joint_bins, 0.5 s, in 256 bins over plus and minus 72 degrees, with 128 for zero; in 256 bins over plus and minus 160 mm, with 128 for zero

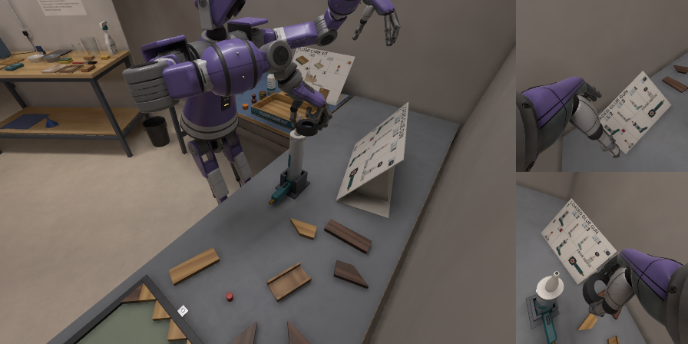R joints 119 42 -92 112 -98 62 -145, 470 -41 1171, 1 0 -100, 77 64 0, 60, tips 15 9 124, 24 84 125, 6 84 125, -10 43 56. L joints 106 58 -42 99 74 -109 30, 464 320 1333, 0 0 -100, -100 0 0, 96, tips 15 12 123, 21 -106 124, 4 -106 125, -13 -107 122. Torso joints 508. Base. Camera 789 -593 1546, -52 53 -67, 74 68 -3

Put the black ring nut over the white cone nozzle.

128 120 137 134 144 128 110 119 128 126 129 128 129 129 128 129 128 128 128 128 128 128 128 128 128 128 128 255 128 128 128 128 128 128 128 128 128 128 128 128 128 128 128 128
